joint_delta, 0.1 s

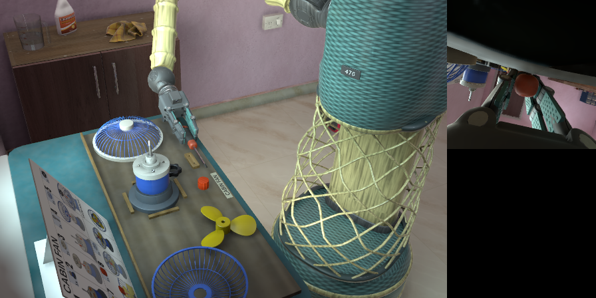R joints 151 79 -8 124 21 -31 43, 548 -308 41, 39 88 -27, -91 40 0, 28. Torso joints 556. Camera 1383 552 864, -61 -53 -59, -66 75 2

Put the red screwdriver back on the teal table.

R496501504499499500500510
